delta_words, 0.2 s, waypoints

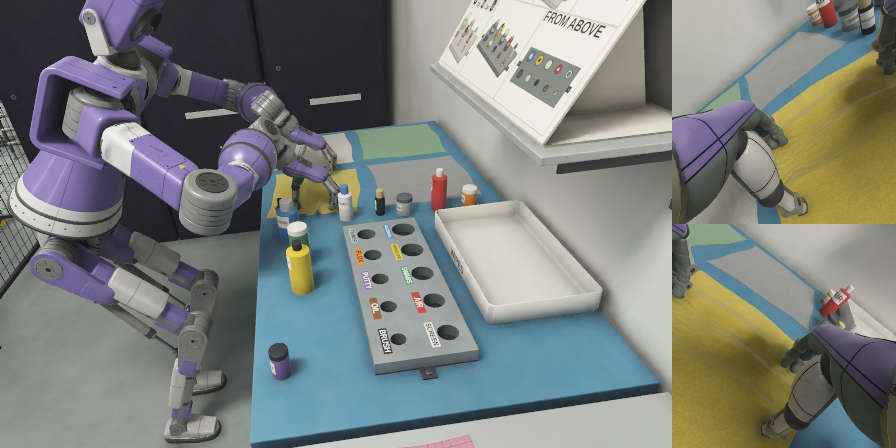R -98 582 1060, 1 100 0, 100 -1 5, 70, tips 14 2 125, 21 87 126, 4 88 125, -13 85 122. L -105 582 1244, 2 100 0, -100 2 -4, 71, tips 14 0 124, 21 -84 126, 4 -87 125, -13 -84 122. Base. Camera 597, -4 52 85, 100 8 0

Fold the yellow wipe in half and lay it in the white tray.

R down 5 near 1 tipaway 0 close 54t503545492i500479498m500488498r500498500 L right 1 down 4 away 1 tipaway 0 close 58t503454493i500519498m500510499r500499500 B500500500
